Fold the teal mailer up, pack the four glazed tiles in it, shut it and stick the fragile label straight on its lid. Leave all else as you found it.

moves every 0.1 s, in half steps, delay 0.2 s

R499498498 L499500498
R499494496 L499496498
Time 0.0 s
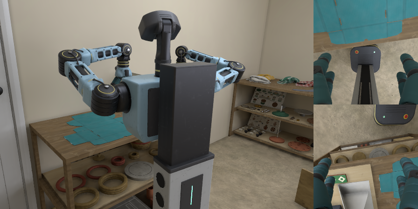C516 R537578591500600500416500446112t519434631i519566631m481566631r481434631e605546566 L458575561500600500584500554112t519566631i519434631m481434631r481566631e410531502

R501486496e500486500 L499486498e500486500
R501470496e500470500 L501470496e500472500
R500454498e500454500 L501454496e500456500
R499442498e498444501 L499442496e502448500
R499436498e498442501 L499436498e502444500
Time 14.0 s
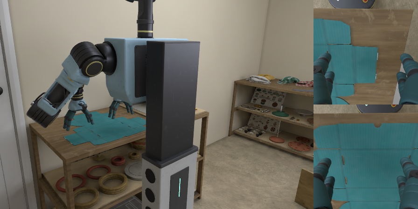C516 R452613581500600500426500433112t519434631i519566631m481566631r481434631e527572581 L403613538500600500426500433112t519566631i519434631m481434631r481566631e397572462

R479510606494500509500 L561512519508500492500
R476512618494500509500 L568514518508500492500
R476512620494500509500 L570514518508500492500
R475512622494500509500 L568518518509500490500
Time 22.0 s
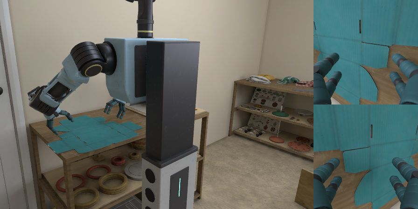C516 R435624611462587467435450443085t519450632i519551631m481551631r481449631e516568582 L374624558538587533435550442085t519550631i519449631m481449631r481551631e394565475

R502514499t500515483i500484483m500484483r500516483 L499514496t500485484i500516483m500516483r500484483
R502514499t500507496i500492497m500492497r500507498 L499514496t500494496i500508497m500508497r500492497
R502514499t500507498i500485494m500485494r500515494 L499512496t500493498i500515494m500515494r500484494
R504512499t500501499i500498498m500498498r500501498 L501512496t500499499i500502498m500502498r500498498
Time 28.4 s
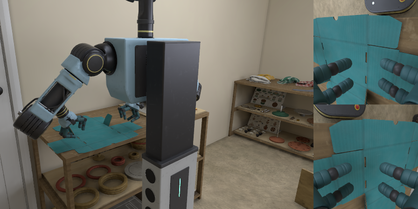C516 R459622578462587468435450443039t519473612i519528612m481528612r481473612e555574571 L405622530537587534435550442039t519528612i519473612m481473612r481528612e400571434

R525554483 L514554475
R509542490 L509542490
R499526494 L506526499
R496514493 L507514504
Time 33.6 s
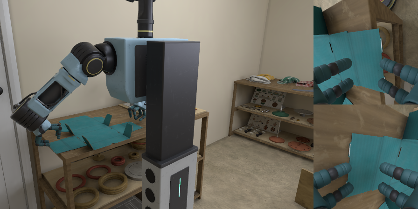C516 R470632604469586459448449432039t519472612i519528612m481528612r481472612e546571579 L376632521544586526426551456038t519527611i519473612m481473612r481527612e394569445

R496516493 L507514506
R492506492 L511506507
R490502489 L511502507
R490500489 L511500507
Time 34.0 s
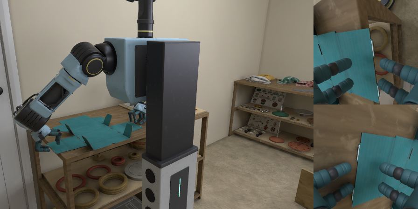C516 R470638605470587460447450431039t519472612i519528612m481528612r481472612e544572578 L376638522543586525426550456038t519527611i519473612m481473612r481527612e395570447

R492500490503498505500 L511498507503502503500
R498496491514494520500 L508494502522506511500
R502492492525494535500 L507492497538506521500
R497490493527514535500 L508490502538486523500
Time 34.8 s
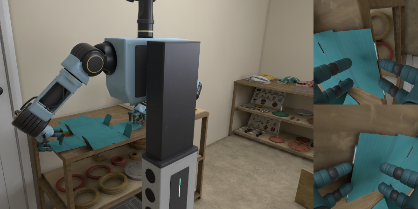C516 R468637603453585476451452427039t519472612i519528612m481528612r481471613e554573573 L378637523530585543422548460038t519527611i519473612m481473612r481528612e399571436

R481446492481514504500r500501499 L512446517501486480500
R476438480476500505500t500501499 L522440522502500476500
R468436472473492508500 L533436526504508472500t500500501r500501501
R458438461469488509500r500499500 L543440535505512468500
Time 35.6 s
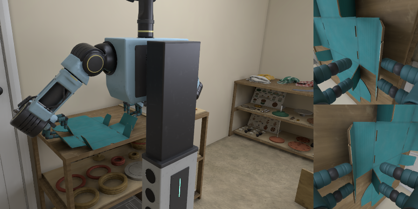C516 R459620598445576465444436447038t519473611i519528612m481528612r481473611e552573574 L384620531541576551441564451039t519528613i519473612m481473612r481527611e398570437

R433468437485494503500t500499501 L570470560499506485500
R437478438 L569476557500504492500
R440486443 L565486554r500499499
R446496448500500500500 L558496549500500500500
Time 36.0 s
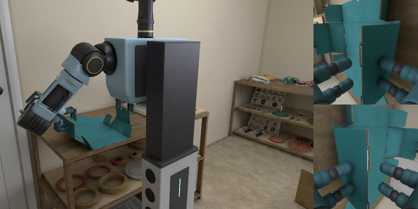C516 R449614589445570454448428454038t519473611i519528612m481528612r481473612e543576574 L394614540552570549448572454038t519527612i519473612m481473612r481529613e398573445

R449502453502500499500 L551502543500500502500
R458506459505500497500 L545506537499500504500
R467508467505500497500 L536510531497500503500
R478508478 L524508520
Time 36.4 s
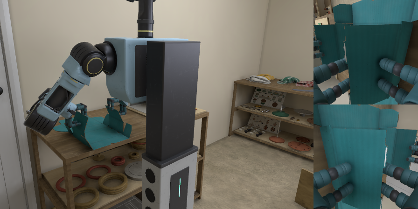C516 R437612578446569452448428454039t519472612i519528612m481528612r481472612e537578573 L406612550554569548448572454038t519527612i519473612m481473612r481527612e400575451

R492502492 L511502507t500501501
R517482514500500498500 L485482484500500502500
R543462537503500497500 L460462462497500503500
R560450551508500494500e535480525 L443450445494500509500
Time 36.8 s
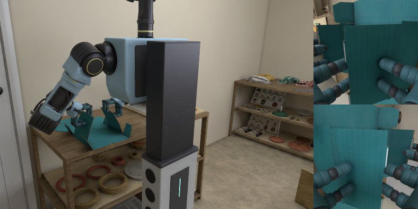C516 R433613574447571453447430453040t519472612i519528612m481528612r481472612e533579572 L410613555553571547447571453039t519527612i519472612m481472612r481527612e401576455

R567448555511500488500 L438448440489500514500
R560448549517500479500 L443450445481500520500
R553452537526500469500 L455452456473500528500
R551466500534500459500 L485460476464502539500
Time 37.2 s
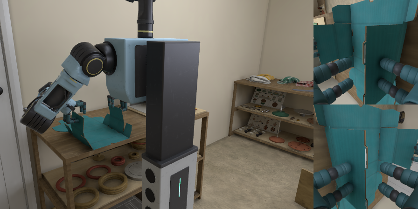C516 R440607581449574456445432451040t519472612i519528612m481528612r481472612e539576576 L403607548550574545445568451039t519528612i519473612m481473612r481528612e397572449

R555480458543500450500 L516470493458502548500
R560490428545500447500 L538478503453500553500
R561494418547498447500e470480524 L546480507453500553500
R554494428542498454500e461474528 L539482507458500548500e490470594
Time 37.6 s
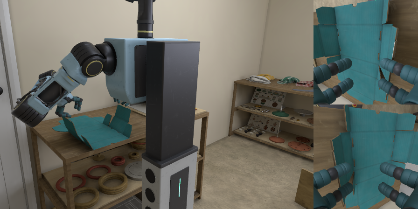C516 R451600584468590472432457440040t519472612i519528612m481528612r481472612e540570582 L397600542533590529432543440039t519528612i519473612m481473612r481528612e391566452

R542496444533500463500e459474527 L530486505467500537500e487464579
R527498465520500476500e469482517 L518492502480500524500
hold
R506498493501500494500
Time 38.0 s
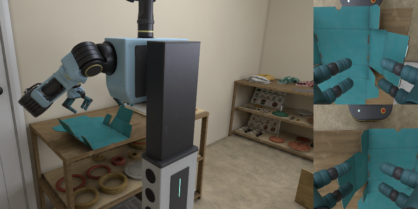C516 R460600572494600496425493434040t519472612i519528612m481528612r481472612e536567586 L404597542505600504425506434039t519528612i519473612m481473612r481528612e389562467

hold
hold
hold
hold
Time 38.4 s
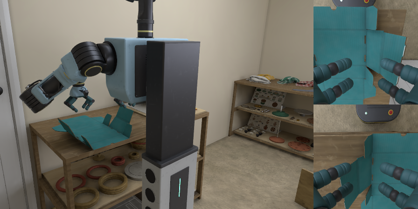C516 R462599570500600500425500434040t519472612i519528612m481528612r481472612e533566587 L405597542500600500425500434039t519528612i519473612m481473612r481528612e388560470

Lt500501502i500498503m500498503r500502503
Lt500510510i500490511m500490511r500510511
Lt500523517i500476518m500476518r500524518
Lt500531516i500468516m500467516r500532516
Lt500525509i500472510m500472510r500528510
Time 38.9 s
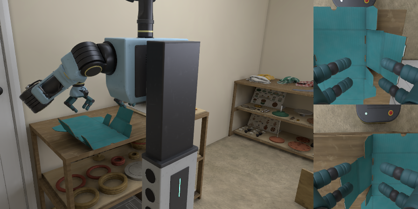C516 R462599570500600500425500434040t519472612i519528612m481528612r481472612e533566587 L405597542500600500425500434041t519529614i519471613m481471613r481529613e388560470

Li500482503m500482503r500518503
Lt500507500i500491500r500509500
hold
hold
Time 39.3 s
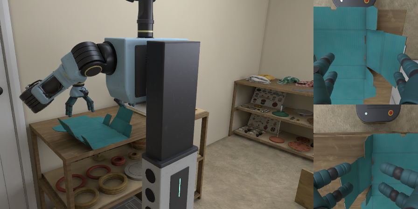C516 R462599570500600500425500434040t519472612i519528612m481528612r481472612e533566587 L405597542500600500425500434108t519562631i519438631m481437631r481563631e388560470

Rt500499502i500502502m500502502r500499502
Rt500490511i500510511m500510511r500490511
Rt500477517i500524518m500524518r500476518
Rt500469516i500532517m500532517r500468517
Rt500475509i500528510m500528510r500472510
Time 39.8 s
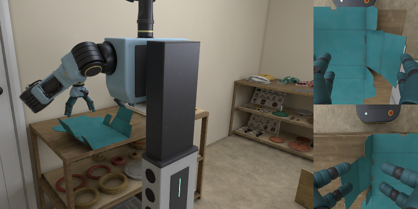C516 R462599570500600500425500434045t519469616i519530615m481530615r481470615e533566587 L405597542500600500425500434112t519566631i519434631m481434631r481566631e388560470

Ri500518503m500518503r500482503
Rt500493500r500492500
Rr500497499
hold
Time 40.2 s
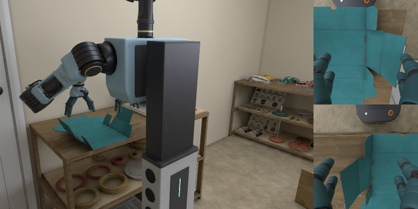C516 R462600570500600500425500434106t519439632i519561632m481561632r481439632e533566587 L405597542500600500425500434112t519566631i519434631m481434631r481566631e388560470

R503502497t500511500i500488500m500488500r500511500 L508504508t500489500i500511500m500511500r500489500e499494512
R503508497e503494505 L518516527t500492503i500514504m500513504r500486504e499488529
R503516495t500510499r500511499e506492508 L534532549t500497500i500504500m500503500r500496500e511494548
R505524495t500509499i500491499m500491499r500510499e508490508 L544550568t500498499i500503499m500502499r500497499
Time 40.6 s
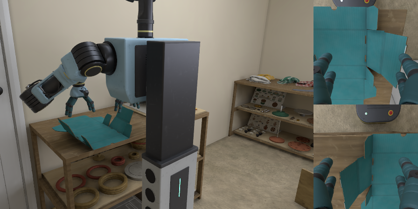C516 R462600570500600500425500434104t519440632i519561632m481561632r481439632e533566587 L405598543500600500425500434106t519560632i519439631m481439632r481562631e388560470

R506530493t500510499i500490499m500490499r500510499e509494504 L548568573t500500498m500499498r500500498
R508530494t500512500i500489500m500489500r500512500 L546586566t500498499i500502499m500501499r500498499
R506530493t500512500i500489500m500489500r500512500 L536600550t500496501i500508501m500507501r500493501
R506530491t500512500i500488500m500488500r500512500 L525612533t500482502i500527502m500527502r500473502
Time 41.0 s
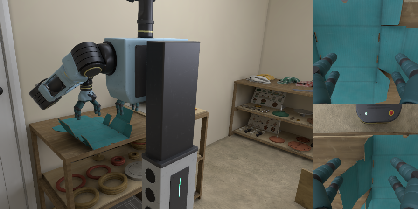C516 R463604569500600500425500434079t519453631i519548631m481548631r481452631e535564588 L412607555500600499425500434098t519558631i519444631m481443632r481556631e392560480

R506530491t500512500i500489500m500489500r500512500 L514612518t500495501i500508501m500507501r500493501
R504530491t500512500i500488500m500488500r500512500 L507604506t500488500i500517500m500517500r500483500
R504530493t500511500i500488500m500488500r500512500 L502586500t500509498i500485498m500487498r500514498
R504532493t500505500i500489500m500489500r500510500 L500564498
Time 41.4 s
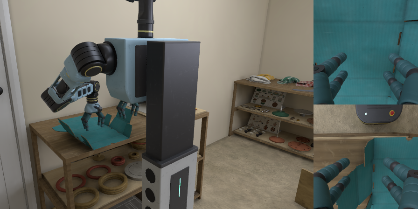C516 R463609568500600500425500434055t519465631i519537631m481537631r481463631e537565587 L416624560500600499425500434070t519546633i519460633m481458634r481541633e400565486

R506528493t500504500i500495500m500495500r500505500 L500546498m500486498
R506522493 L501536496
R503516495t500507499i500492498m500492498r500508498 L501526496t500501500m500497499
Rt500501500i500498500m500498500r500501500
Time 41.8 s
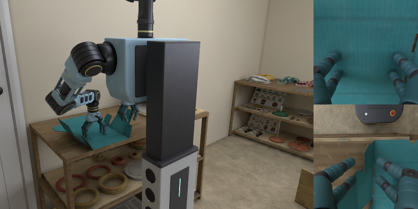C516 R464615567500600500425500434034t519475631i519525631m481525631r481475631e538566586 L416636561500600500425500434092t519555631i519447632m481447632r481553632e404568487

Rr500501500 Lm500497500r500502500
Li500498500m500496500
Lr500503500
Li500497500m500495499
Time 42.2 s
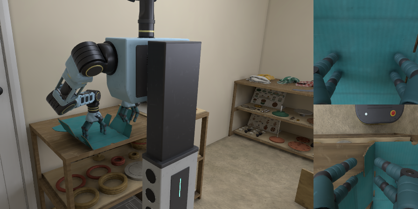C516 R465617567500600500425500434029t519477631i519523631m481523631r481478631e538567585 L416637561500600501425500434093t519555631i519446631m481447631r481554631e404568487

Lt500499500
hold
R496500501 Lm500496500r500504500
Li500496500m500500501
R496500501 Lm500502501
Lm500503500
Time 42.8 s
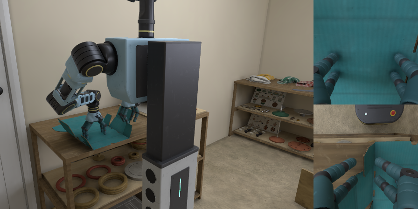C516 R465616567500600500425500434030t519477631i519523631m481523631r481477631e538567585 L417637561500600501425500434093t519555631i519446631m481443631r481554631e404568487

Li500495500
Lm500503500r500504500
R498502501t500505500i500494500m500494500r500504500 Lr500505500
R498522500 Li500494500m500501500
R496542499t500505500r500505500 Lt500498501
R495550497t500505500i500494500m500494500r500504500 Lr500505499
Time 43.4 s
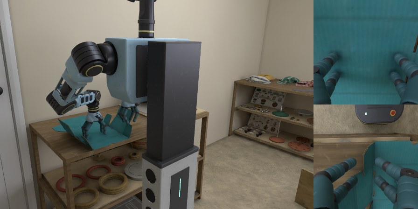C516 R464617567500600500425500434028t519478631i519522631m481522631r481478631e538567585 L417637561500600501425500434093t519555631i519446631m481445631r481554631e404568487

R495544497t500505500i500494500m500494500r500504500 Li500493499
R495530497t500505500i500494500m500494500r500504500 Lm500499500r500506499
R493518494t500505500i500494500m500494500r500504500
R490506491t500505500i500494500m500494500r500504500
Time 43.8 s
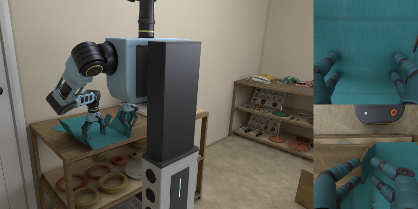C516 R464624566500600500425500434014t519485631i519515631m481515631r481483631e538569584 L416636561500600500425500434092t519555631i519446632m481446631r481555631e404568487

R488500491t500505500i500494500m500494500r500504500 Lt500500501r500501500
R486496490t500505500i500494500m500494500r500504500 Lr500499500
R486496489t500501500r500504501 Li500493498
R484498488t500512494i500483491m500483491r500515493 Lr500497500
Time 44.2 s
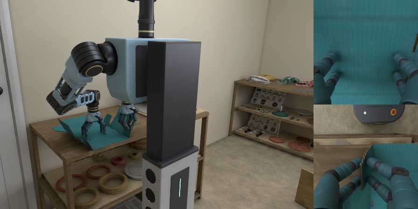C516 R463626565500600500425500434003t519490631i519509631m481509631r481487631e536570583 L416637561500600500425500434092t519554631i519445631m481445631r481559631e404568487

R486498489t500523486i500468477m500468477r500530480 Lr500497500
R490500491t500530478i500460463m500460463r500539467 Li500499500
Rt500529480i500461465m500461465r500537469 Lt500499500i500504501
Li500505502
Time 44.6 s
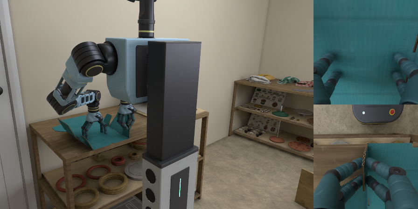C516 R460625563500600500425500434000t519492631i519505631m481505631r481492630e534571582 L417637561500600500425500434099t518555631i519440630m481446631r481557631e404568487

Rt500528481 Li500505501m500499501
R498498500r500536470 Li500504501
Li500504501r500499501
Li500504501
Rt500526484m500476484r500521486
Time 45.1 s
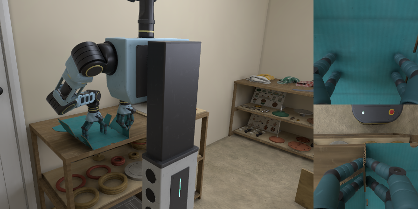C516 R460626563500600500425500434000t519493630i519505631m481505631r481493630e533571582 L417637561500600500425500434096t518555631i519443631m481446631r481556631e404568487

Rm500509500r500492499 Li500504501
Rm500508499 Lm500498501
Rr500493499 Lr500498501
Rm500510500r500491499 Li500505500r500498500
Rm500513502r500488501 Lt501499501m500498500
Rm500515502r500487501 Lr500498500
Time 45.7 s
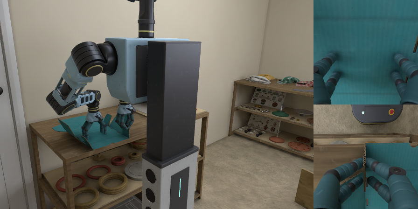C516 R460625563500600500425500434000t519493630i519505631m481511630r481486629e533571582 L417637561500600501425500434095t518555631i519444631m481446632r481556631e404568487

Rm500512502r500487502
hold
Li500501501
Lm500497500
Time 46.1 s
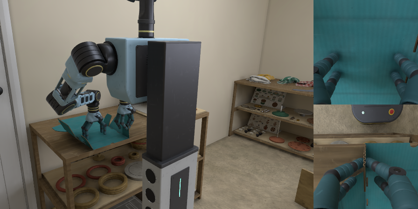C516 R460625563500600500425500434000t519493630i519505631m481525632r481474629e533571582 L417637561500600500425500434092t519555631i519447631m481446631r481555631e404568487

Li500500501
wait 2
R495496503 Lt500499500i500499500m500497499
R492490506
R485484513
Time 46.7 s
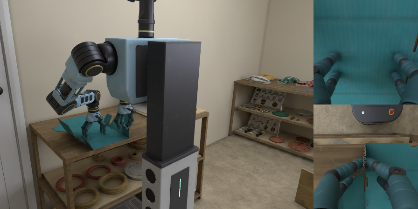C516 R460625563500600500425500434000t519493630i519505631m481528632r481469630e533571582 L416637561500600500425500434092t519555631i519447631m481445632r481555631e404568487

R481480520 Lr500499501
R473478527 Lt500500501i500498501
R467480533 Lm500499500
R462482538
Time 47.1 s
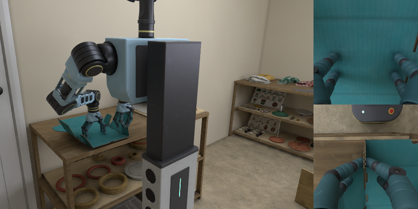C516 R457623565500600500425500434000t519493630i519505631m481528632r481469630e532570583 L416637561500600500425500434092t519555631i519446631m481443631r481555631e404568487

R461488542 Lm500501500
R461496544 Li500498500m500502500
R461504542
R461512542
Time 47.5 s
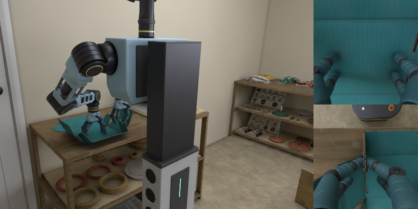C516 R453621570501600499425500434000t519492630i519505631m481528632r481469630e527569584 L416637561500600500425500434093t519555631i519445631m481443631r481555631e404568487

R462520540
R464530539 Lt500499500
R467536535
R475538529 L499524494i500501501m500501501
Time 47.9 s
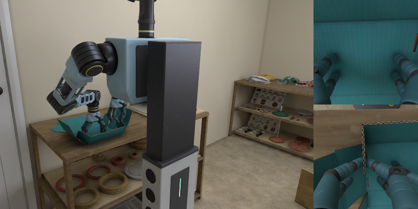C516 R447621577501600499425500434000t519492630i519504630m481528632r481469630e522568584 L416637561500600500425500433095t519555631i519444631m481444631r481556631e404568487

R481534520
R489528512 Lm500502501
R494522507 Li500502501r500497501
hold
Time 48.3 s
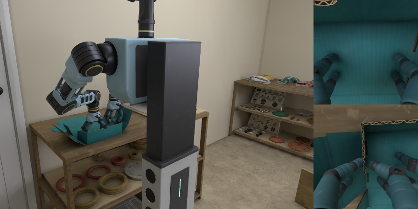C516 R441626583501600499425500434000t519492630i519504630m481528632r481469630e517567584 L416637561500600500425500434096t519555631i519443631m481444631r481556631e404568487

R500514500 Li500503501r500496501
hold
hold
L499506494t500502501i500500501m500499501r500499501
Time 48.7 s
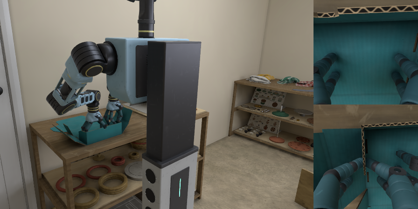C516 R441627584501600499425500434000t519492630i519504630m481528632r481469630e516568583 L416637561500600500425500434096t519555631i519443631m481444631r481556631e404568487

L499484494
L499448496t500503501i500499501m500498501r500500501
L501412496r500501500
L506392493t500501499i500499499m500499499r500502499
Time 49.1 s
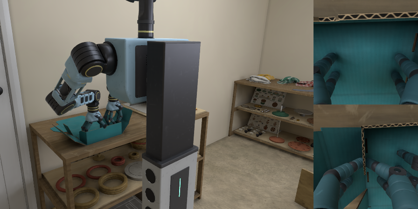C516 R440628584501600499425500434000t519492630i519504630m481528632r481469630e516568583 L416636561500600500425500434097t518557632i519443632m481443632r481555632e404568487

L511392486498500500500r500502499
L528416468493500496500
L545442447490500491500
L556470435486500489500
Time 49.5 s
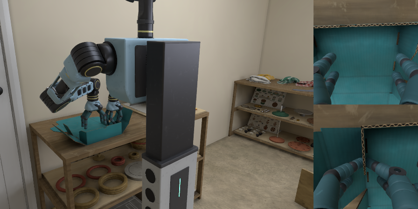C516 R440627584501600499425500434000t519492630i519504630m481528632r481469630e517568583 L417618560500600500425500434100t518558631i519442631m481442631r481557631e399565485

L557486433486500489500
L540496452
hold
L508500492
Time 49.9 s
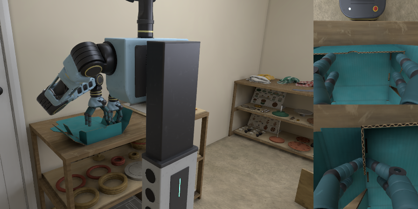C516 R441627584500600499425500434000t519492630i519504630m481528632r481469630e517568583 L426613549506600494425500433100t518558631i519442631m481442631r481558631e398566481

hold
hold
hold
hold
L499512504500496500500
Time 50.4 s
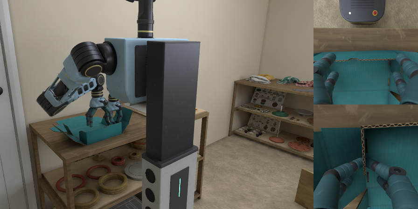C516 R441627584501600499425500434000t519492630i519504630m481528632r481469630e517568583 L428613547507599492425500433100t518558631i519442631m481442631r481558631e398567480

L498526508500490500500
L499544506
L501560502
L502578499
L503588495
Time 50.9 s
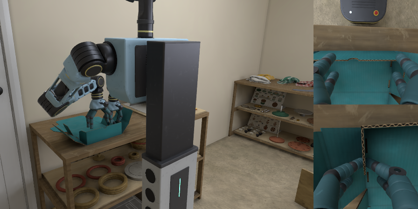C516 R441627584501600499425500434000t519492630i519504630m481528632r481469630e517568583 L428616548507599492428500431100t518558631i519442631m481442631r481558631e399568481

L503584495
L504572493
L503552497
L503536497
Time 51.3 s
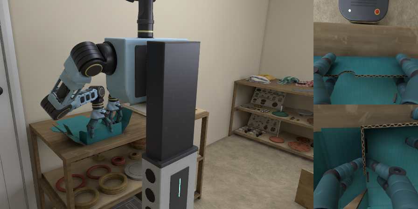C516 R441627584501600499425500434000t519492630i519504630m481528632r481469630e517568583 L428631548507599492428499430100t518558631i519442631m481442631r481558631e402571479

L500526498
L500528498
R502510499 L499528498
Lm500499501
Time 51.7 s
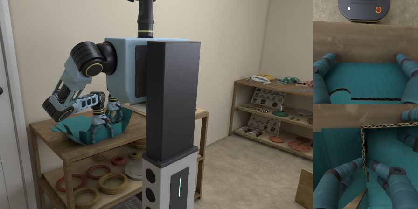C516 R441627584500600499425500434000t519492630i519504630m481528632r481469630e517568583 L429636548507600494428500430100t518558631i519442631m481443631r481559630e404572479

Lm500498501r500497502
hold
hold
Rt500514493i500478486 Lm500497501r500496502
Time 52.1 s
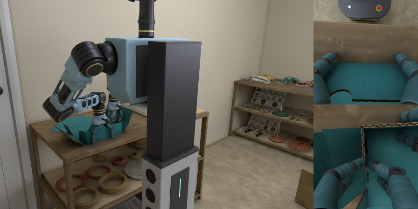C516 R441627583500600500425500434000t519492630i519504630m481528632r481469630e516568583 L429636548506600495428501430100t518558631i519442631m481443631r481560630e404573479

Rt500499500i500501500
Rt500497500i500503500m500502500r500498500 Lr500496502
Rt500495500i500504500m500505500r500495500
Rt500487500i500513500m500506499r500493500 Lm500497500
Rt500486500i500517500m500501499 Lr500495502
